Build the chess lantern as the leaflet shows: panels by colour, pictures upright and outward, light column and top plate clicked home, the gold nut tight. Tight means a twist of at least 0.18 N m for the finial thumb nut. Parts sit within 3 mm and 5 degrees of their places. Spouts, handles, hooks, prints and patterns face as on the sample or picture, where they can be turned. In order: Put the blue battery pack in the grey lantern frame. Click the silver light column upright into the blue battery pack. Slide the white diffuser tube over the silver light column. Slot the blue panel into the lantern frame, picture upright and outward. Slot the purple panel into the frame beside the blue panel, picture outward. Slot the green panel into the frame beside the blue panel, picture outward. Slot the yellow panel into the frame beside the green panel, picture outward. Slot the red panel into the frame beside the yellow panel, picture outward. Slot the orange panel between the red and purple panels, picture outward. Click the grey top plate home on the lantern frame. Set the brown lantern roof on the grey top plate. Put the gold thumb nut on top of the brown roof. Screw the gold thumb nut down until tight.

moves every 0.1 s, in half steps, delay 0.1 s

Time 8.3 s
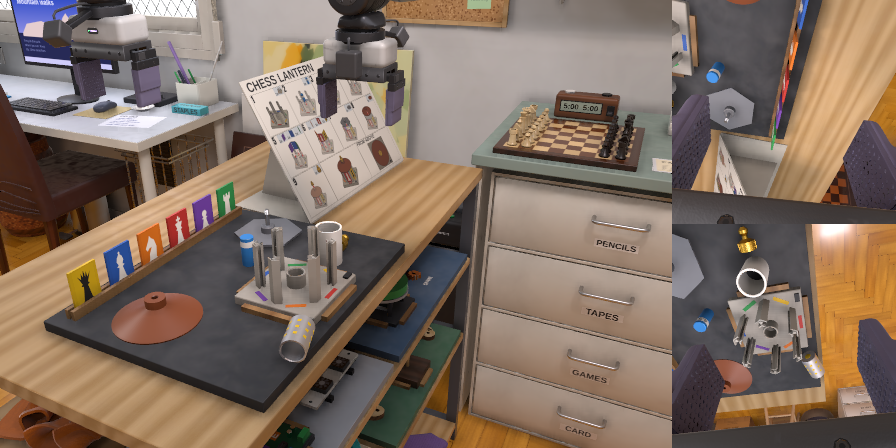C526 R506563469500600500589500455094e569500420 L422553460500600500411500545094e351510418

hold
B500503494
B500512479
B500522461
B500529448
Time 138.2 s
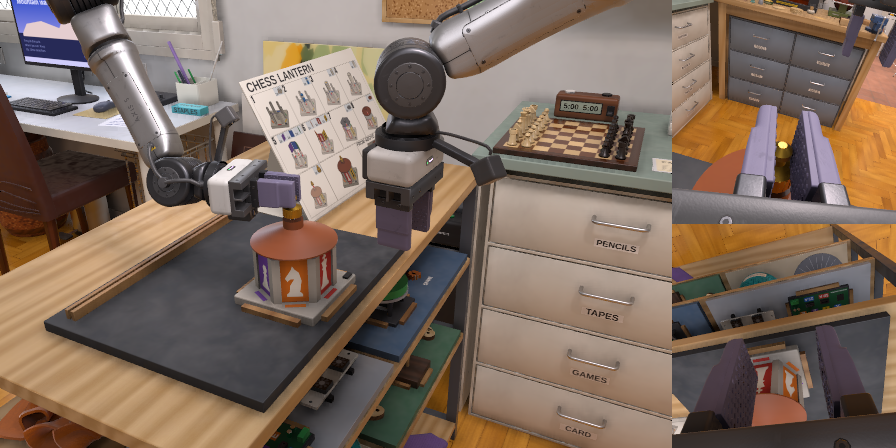C526 R517581407500600500449500414044e584490395 L483583447596500473473500404014e403515486

hold
L502500499500500500512
hold
L502502499
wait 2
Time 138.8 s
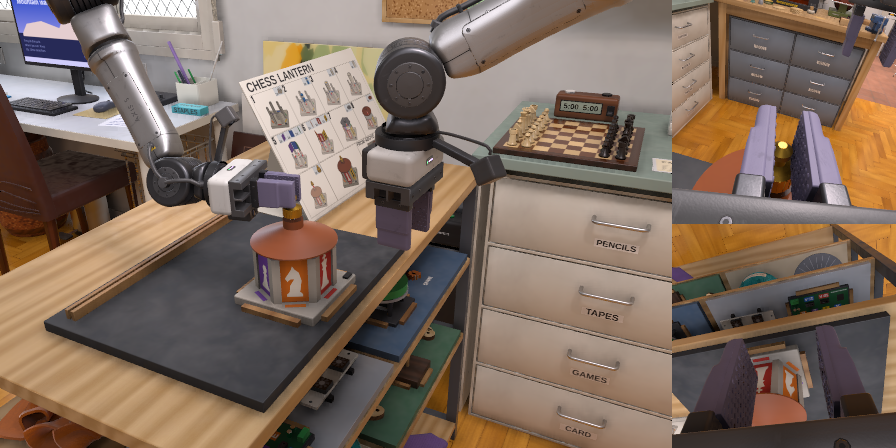C526 R516581407500600500449500414044e584490395 L483583447596500473473500404019e403515486

hold
R500500500500500500503
R495500506 L492500502
R488500514500502500500 L481500506
R470500532500506500500 L467500516e473490500
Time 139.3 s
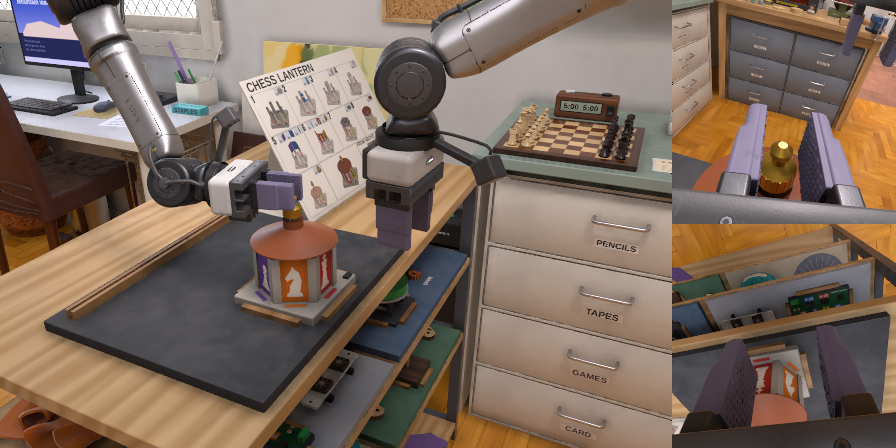C526 R516581407500600500449500414047e584490395 L483583447596499473473500404026e402515486

R456500549500510500500 L462500526e464488498
R442500563500512500500 L472500546e474484504
R436500573500514500500 L492500565
R432500579502514499500 L513500586
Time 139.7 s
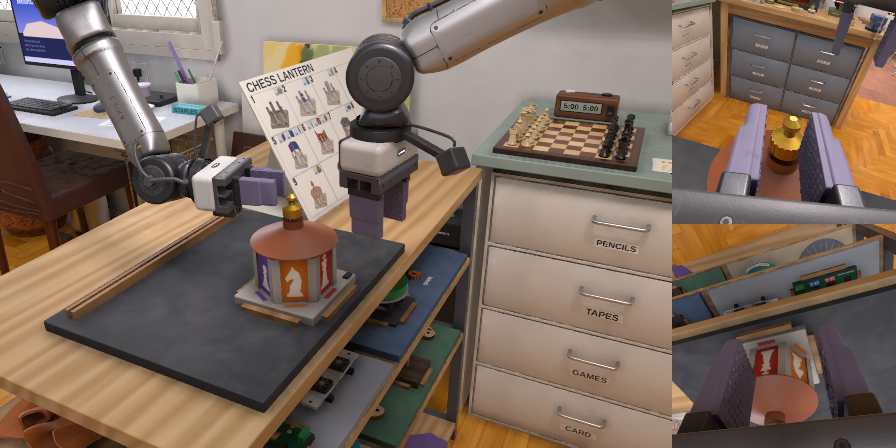C526 R508581416500600500444500417047e577493402 L476583452596500473473500404026e397512486

R430500579502514499500 L524500595
R429500577500514500500 L530500600
R434500574500514500500 L532500599
R442500565500512500500 L528500588501500502500
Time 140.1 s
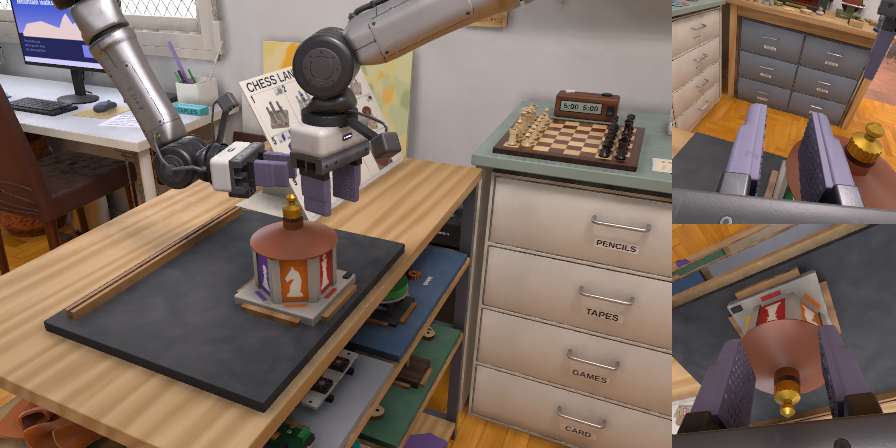C526 R493581433500600500436500423047e562496412 L480583471596499473473500404026e402509489

R450498557501510502500 L524500572
R463500542501508502500 L517500556
R475500528502506499500 L512502540
R486500515 L509502522
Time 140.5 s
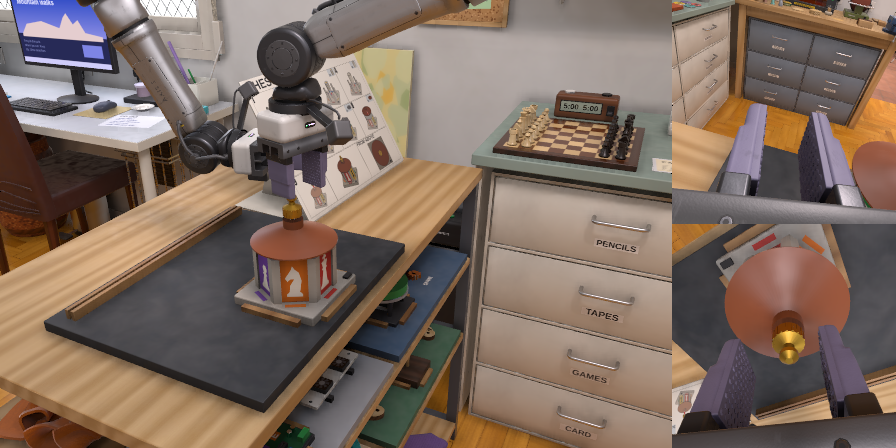C526 R482581446500600500430500429047e550498418 L486583488596500472472500404026e409509491

R492500509 L505500511
hold
hold
L500500500
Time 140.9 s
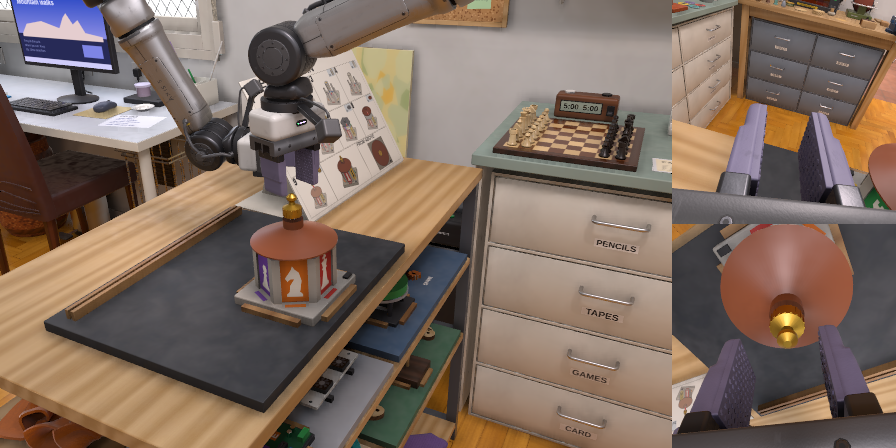C526 R481581447500600500429500429047e548499419 L487583490596500473473500404026e410509491

hold
R500500500500500500489
R498506501
R498516499
R498528499
R499536498
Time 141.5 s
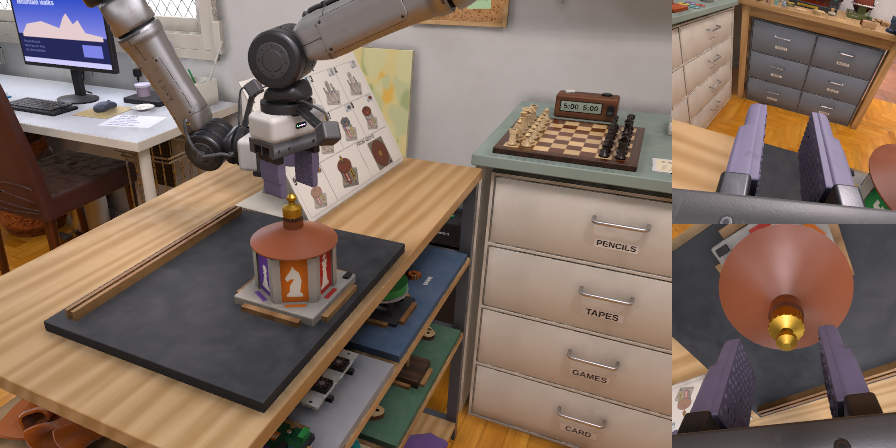C526 R481583447500600500429500429043e548500419 L487583491596500473473500404026e410509491

R499534498
R500528500
R498518501
R500510500
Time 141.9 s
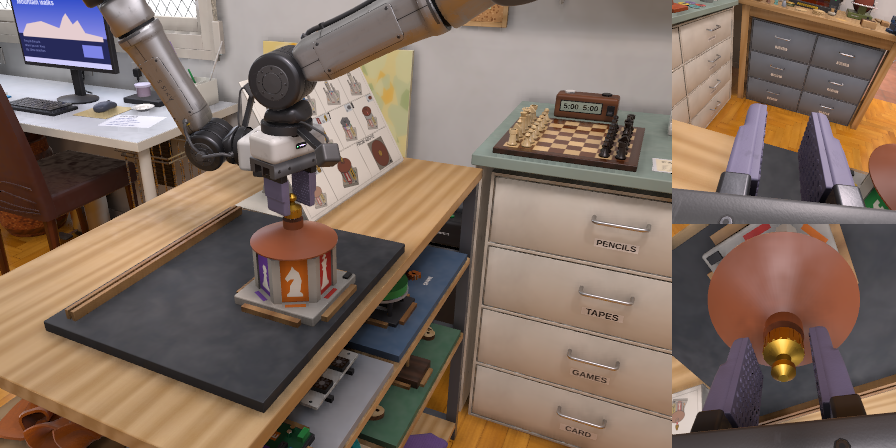C526 R481590447500600500429500429036e545504417 L487583490596500473473500404026e410509491

hold
hold
R500500500500500500487
hold
hold
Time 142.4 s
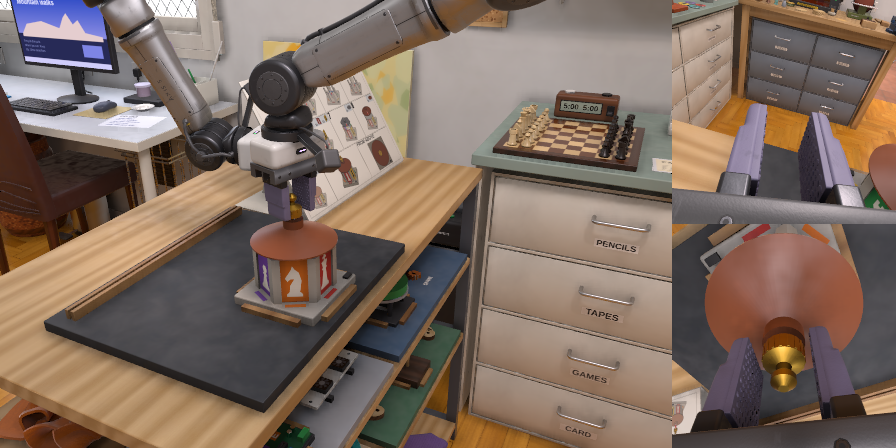C526 R481591447500600500429500429036e545504417 L487583491596500473473500404026e410509491

hold
hold
hold
R500500500500504500495
R500500500500528500500
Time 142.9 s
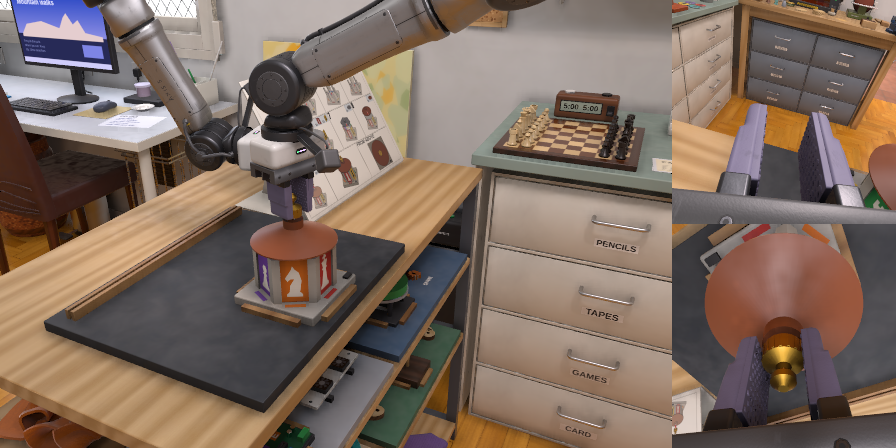C526 R481591447500600500429500429026e545504417 L487583490596500473473500404026e410509491

R500500500500558500500
R500500500500584500500
R500500500501602502500
R498500501501612502500
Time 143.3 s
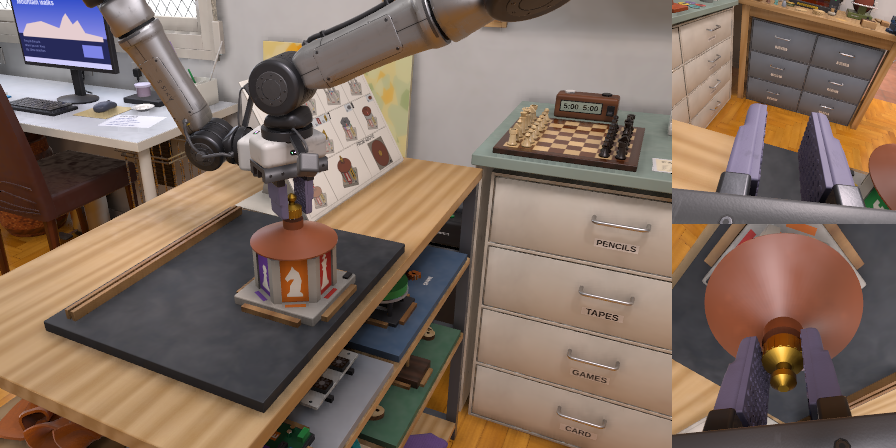C526 R481591447500600500409500459026e546508415 L487583490596500473473500404026e410509491

R498500501500614500500
R498500501500614500500
R498502501501616502500
R498502501501614502500
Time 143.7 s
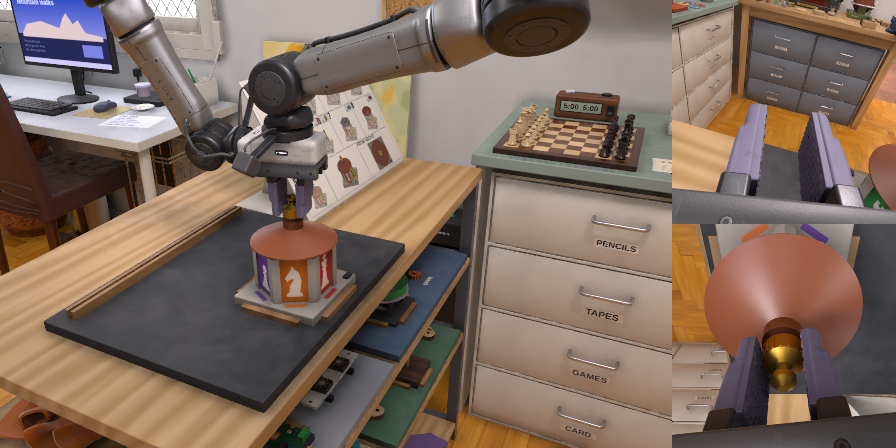C526 R481591447500600500408500538026e547516408 L487583490596500473473500404026e410509491

R498500501500614500500
R496502501500614500500
R496502501500614500500
R496502501501614502500
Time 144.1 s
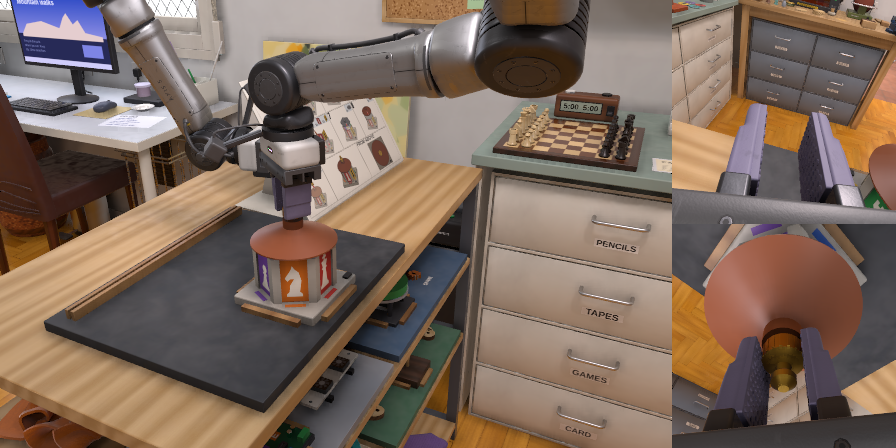C526 R481591447501600500476500597026e544527399 L487583490596500473473500404026e410509491

R496502501502614501500e482534466
R496502501502614499500
R497502503500614500500
R497502503501614502500
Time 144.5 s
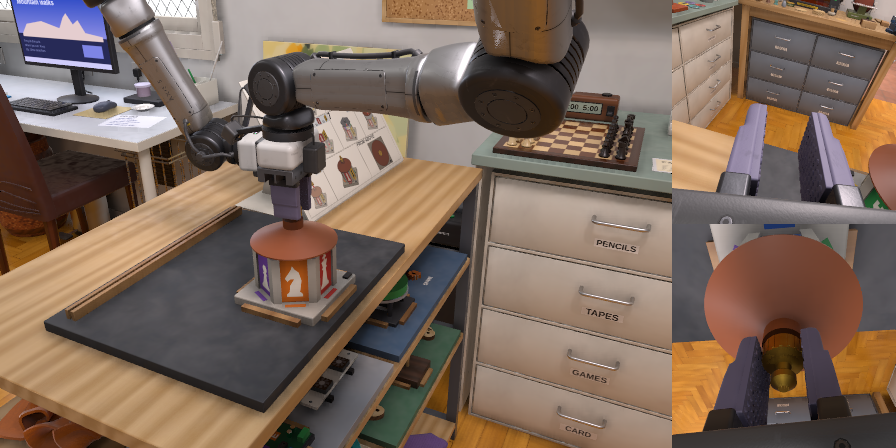C526 R481591447501600500545500589026e541532394 L487583490596500473473500404026e410509491

R497502503502614501500
R497502503502616499500
R497502503500614500500
R497502503500614500500
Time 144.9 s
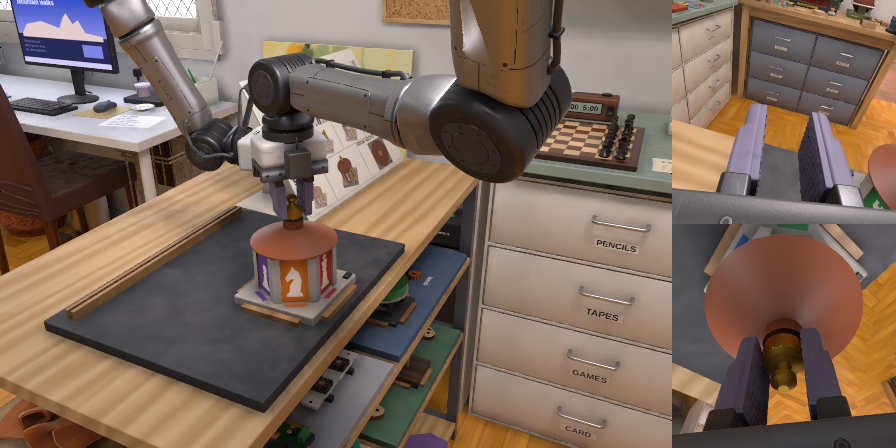C526 R481591447500600500596500527026e534540385 L487583490596500473473500404026e410509491

R497502503502614499500e452524466
R499502502502614499500
R499502504500614500500
R499502502500614500500
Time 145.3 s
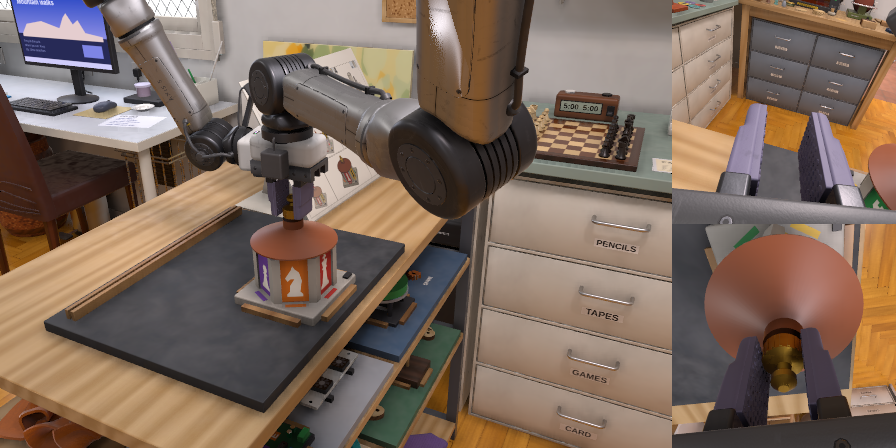C526 R481591447500600500586500448026e524545378 L487583490596500473473500404026e410509491

R499502502502614499500e441514471
R501502502502614499500e466508483
R501502502500614500500e486502496
R501502502500616500500e496500499
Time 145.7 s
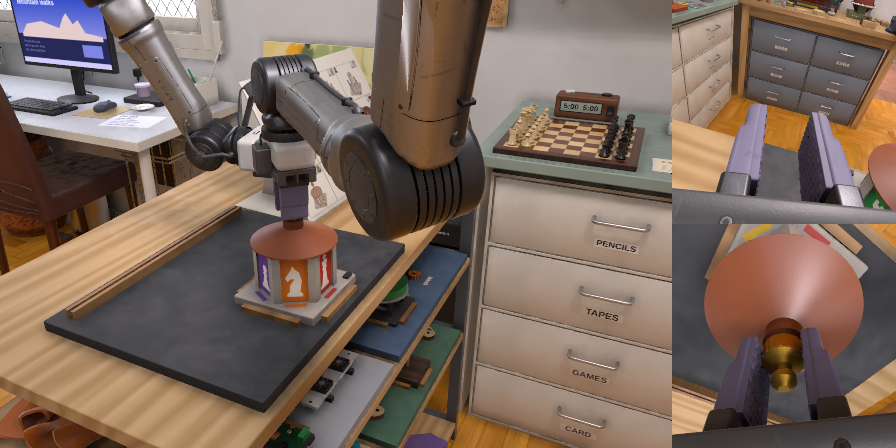C526 R480591447500600500520500402026e513548372 L487583490596500473473500404026e410509491

R501502502500612500510e498500501
R500502500500600500508e496500499
R500502500500582500500e500500500
R500502500500550500500
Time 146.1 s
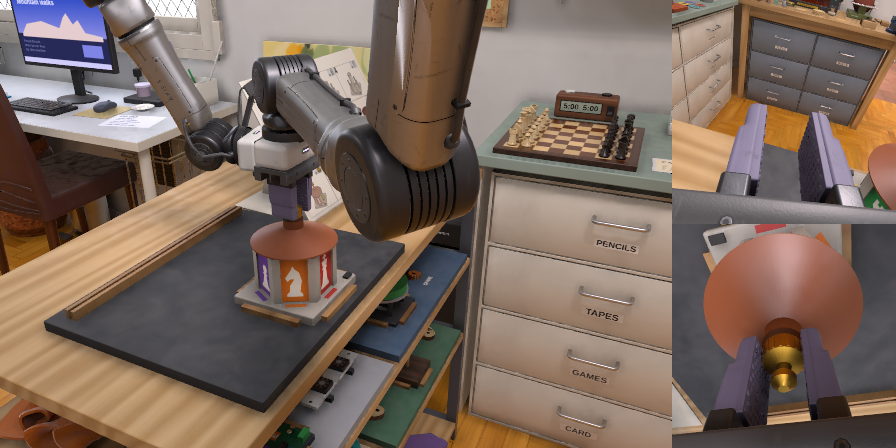C526 R481591447500600500445500417028e512548372 L487583491596500473473500404026e410509491

hold
Re505498503
hold
hold
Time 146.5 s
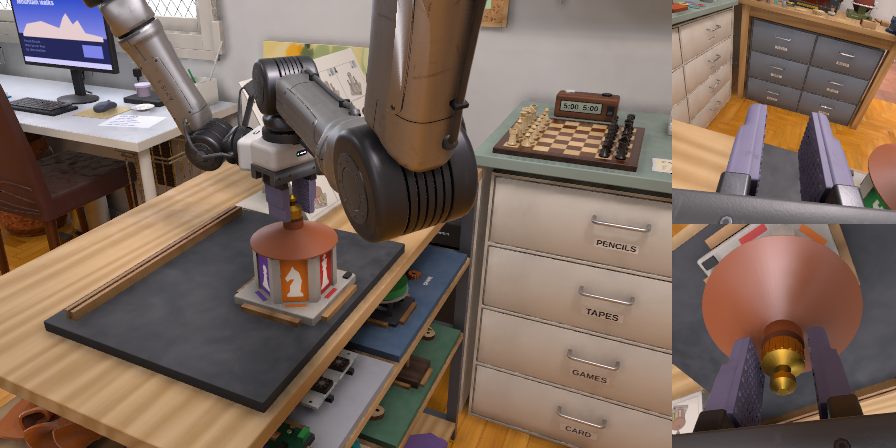C526 R480591447499600500428499431034e512548372 L487583490596500473473500404026e410509491

R498500501500500500500
hold
hold
hold
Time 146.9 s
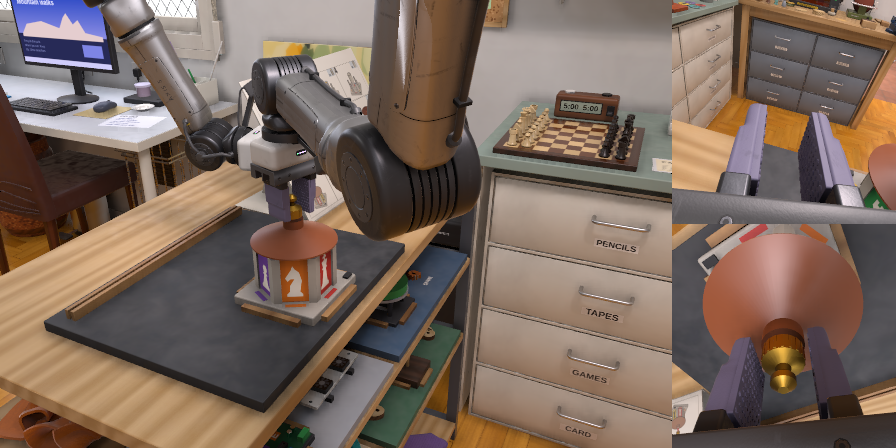C526 R480591447500600500428500431034e512548372 L487583491596500473473500404026e410509491

R500500500500472500500
R500500500500440500500
R502500499500414500500e551490523
R502500499500400500500
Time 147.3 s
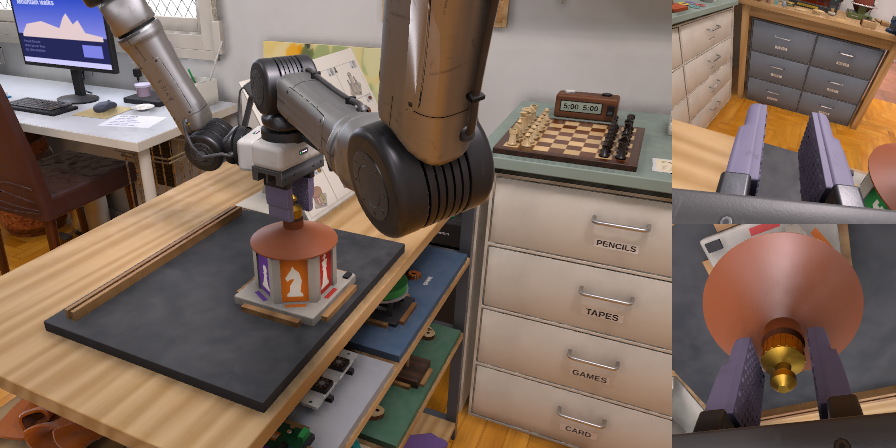C526 R480591447500600500449500414034e515547373 L487583490596500473473500404026e410509491

R502498499500392500500
R500500500500390500500e554478536
R500500500500392500500
R502500501498392501500
